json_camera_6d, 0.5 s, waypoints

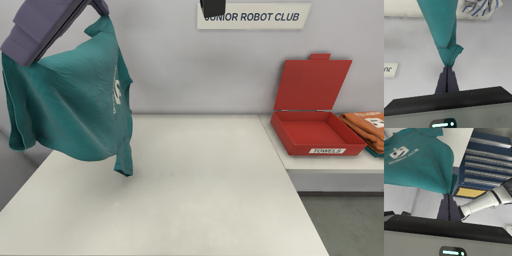R -185 -88 185, -82 44 37, 0 64 -77, 3. L -235 -313 434, 0 -4 100, -98 18 1, 2. Base. Head 0 40. Camera 1249, 0 -76 -64
{"right": {"position": [-0.185, -0.088, 0.185], "rotation": [0.570, 0.630, 0.527, -0.002, 0.643, -0.766], "gripper": 0.003}, "left": {"position": [-0.235, -0.313, 0.434], "rotation": [0.176, 0.984, 0.039, -0.984, 0.176, 0.005], "gripper": 0.002}, "base": [0.000, 0.000, 0.000], "head": [-0.001, 0.701]}

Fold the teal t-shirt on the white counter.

{"right": {"position": [-0.185, -0.088, 0.185], "rotation": [0.570, 0.630, 0.528, -0.001, 0.643, -0.766], "gripper": 0.005}, "left": {"position": [-0.235, -0.313, 0.434], "rotation": [0.175, 0.984, 0.039, -0.985, 0.175, 0.005], "gripper": 0.000}, "base": [0.000, 0.000, 0.000], "head": [-0.002, 0.701]}
